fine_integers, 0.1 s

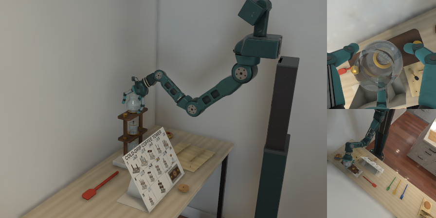R 701 -54 362, 42 -7 -91, -80 -50 -33, 101, tips 0 -59 152, 51 29 152, -51 29 153. Base. Camera -160 1765 1094, 33 -88 -35, -93 -36 3
70066,-5433,36176,-25230,14857,-6067,10141,0,-5922,15244,5103,2946,15234,-5098,2943,15258,0,0,0

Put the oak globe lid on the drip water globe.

70074,-5435,38008,-25227,14857,-6074,10213,0,-5946,15241,5180,2979,15228,-5056,2951,15252,17,0,4
